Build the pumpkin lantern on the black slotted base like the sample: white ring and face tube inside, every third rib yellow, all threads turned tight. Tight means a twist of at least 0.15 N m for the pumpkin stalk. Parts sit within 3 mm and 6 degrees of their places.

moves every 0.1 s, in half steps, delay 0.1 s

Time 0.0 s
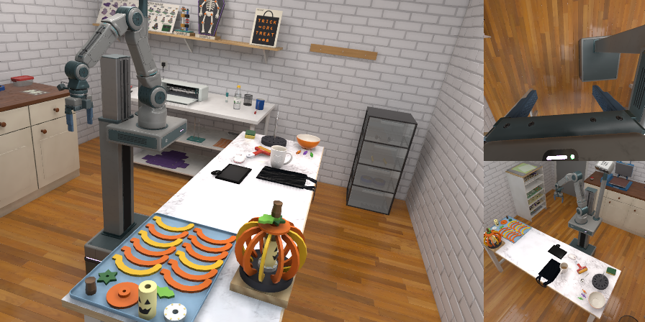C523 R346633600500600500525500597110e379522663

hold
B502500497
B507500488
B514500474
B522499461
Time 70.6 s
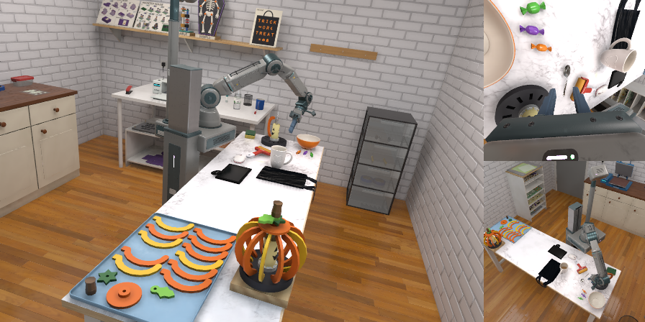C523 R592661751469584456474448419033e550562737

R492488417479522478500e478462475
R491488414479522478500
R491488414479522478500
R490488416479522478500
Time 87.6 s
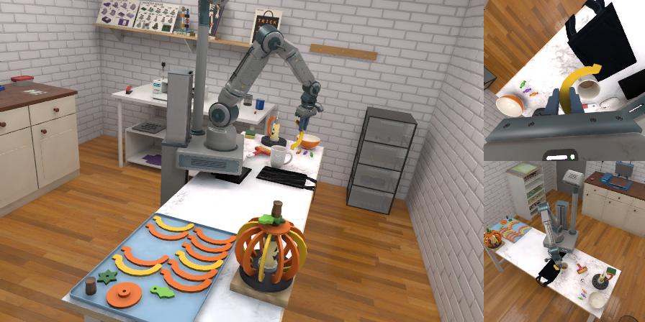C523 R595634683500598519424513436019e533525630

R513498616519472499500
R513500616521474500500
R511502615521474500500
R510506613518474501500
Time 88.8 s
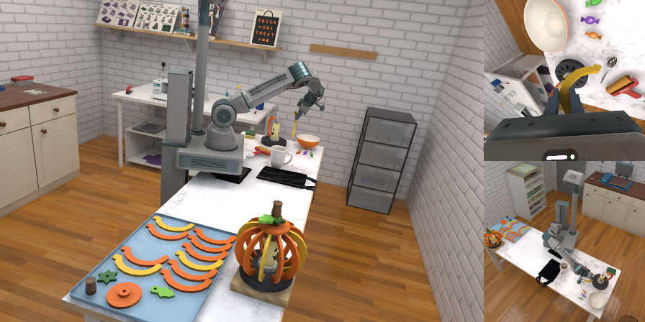C523 R598638758474582550471543415019e573561652

R489514611516476502500
R481516611516480502500
R472516606514484502500
R454518595510488503500
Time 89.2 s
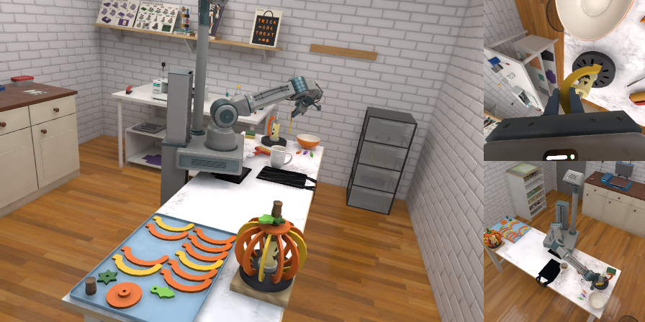C523 R595641782463575554484553416019e577579670

R438522580506490502500
R433524554504494501500
R440524529504498501500
R461530514
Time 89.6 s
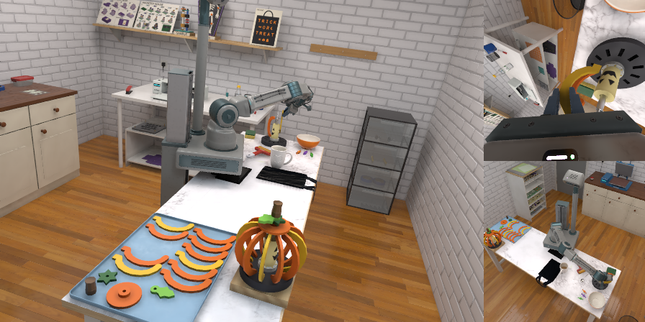C523 R582646797458573555489556418019e573587684

R483532508
R495522503
hold
hold
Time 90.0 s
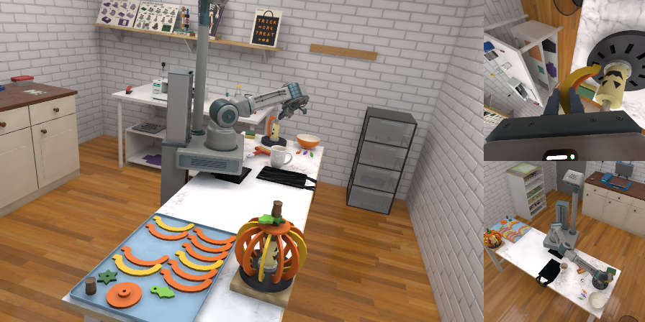C523 R578652799458572555489556418019e574589685

hold
hold
hold
R500500500
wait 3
R497502512
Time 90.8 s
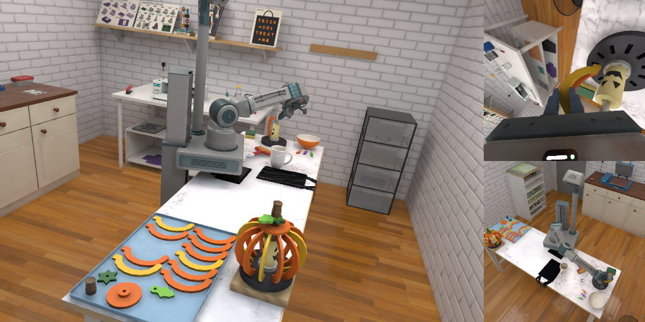C523 R578651798458572555489556418019e574589685

R495506524501498498500
R493510517
R493510502500500500500
hold
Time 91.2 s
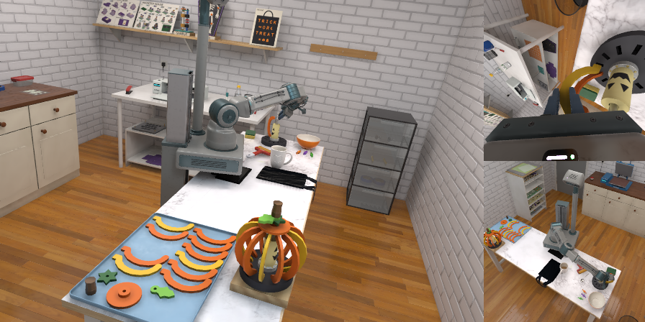C523 R577653802458572555490557418019e572591688

hold
hold
hold
R500500500
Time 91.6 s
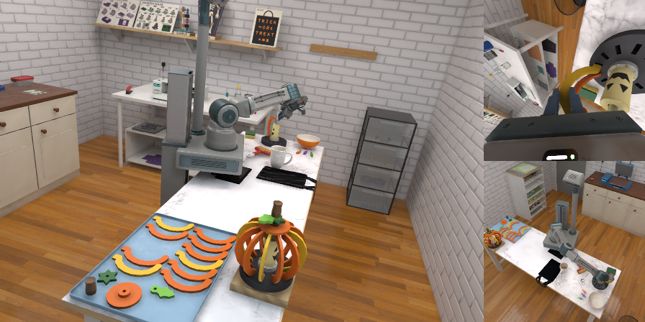C523 R577653801458572555490557418019e572591688

R500502500
R498506499
R500508500
R500508500
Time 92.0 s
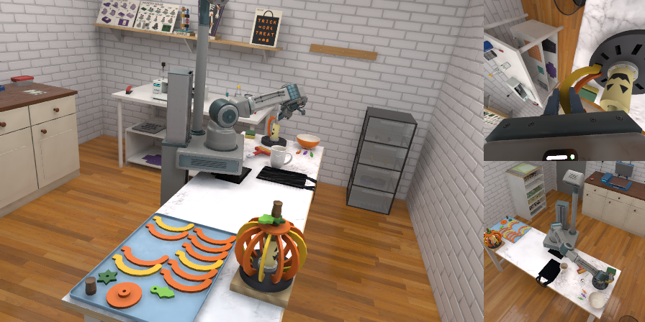C523 R577654801458572555490557418019e573591688

R500508500
R500508500
R500510500
R500510500
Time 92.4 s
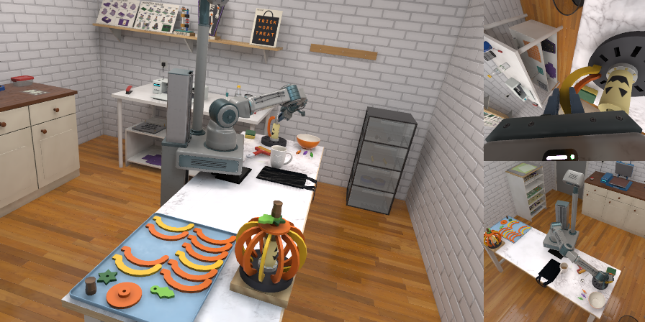C523 R577656801458572555490556418019e573592688

R500508500
R500508500
R500508500
R500510500
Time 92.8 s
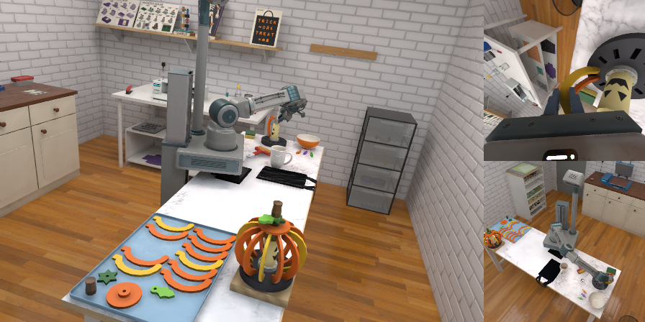C523 R577658801458572555490556418019e573593688

R500510500
R500508500
R500508500
R500500500
hold
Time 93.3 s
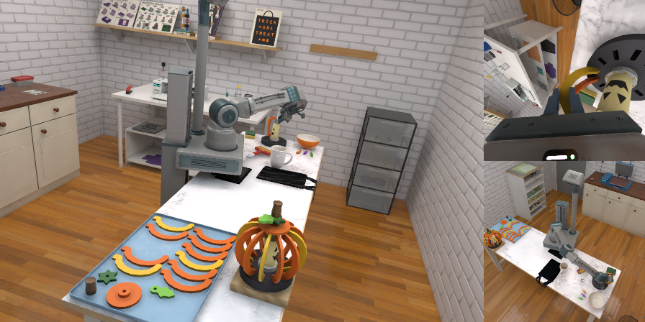C523 R577659801458572555489557418019e573594688

hold
hold
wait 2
R500500500500500500514
hold
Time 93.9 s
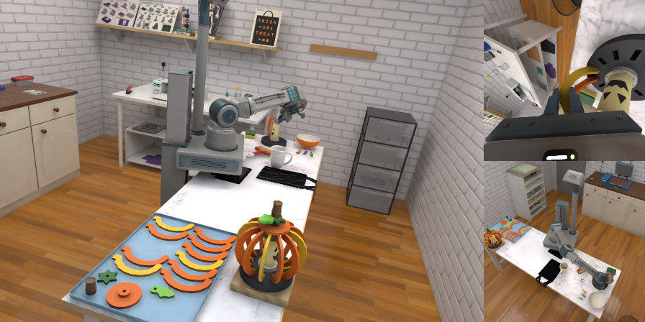C523 R577659801458572555490556418019e573594688

hold
hold
hold
R513492499
R528480497
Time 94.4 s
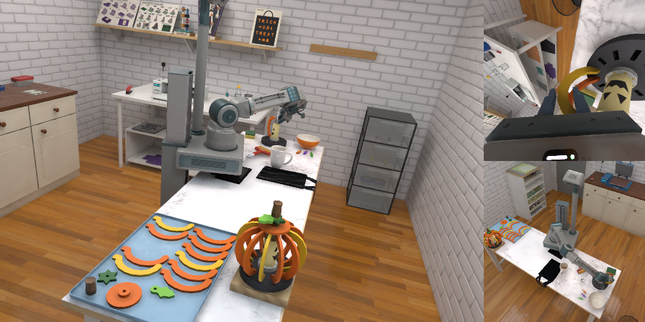C523 R577659801458572555490556418033e573594689

R535468479495504503500
R534462453490510506500
R529458425485516508500
R523460405481518509500
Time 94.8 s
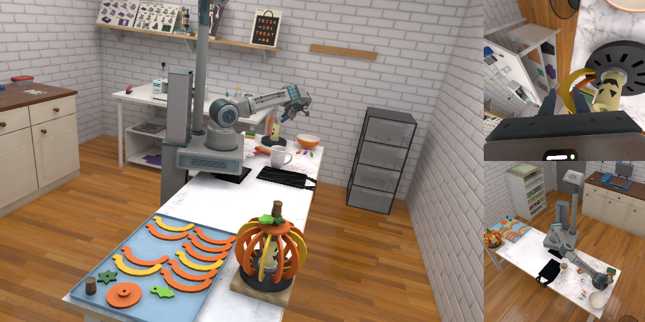C523 R584653797458573554486553417033e574591686

R510470393478520511500
R496482389478522512500
R486490388477522514500
R478498388477522514500
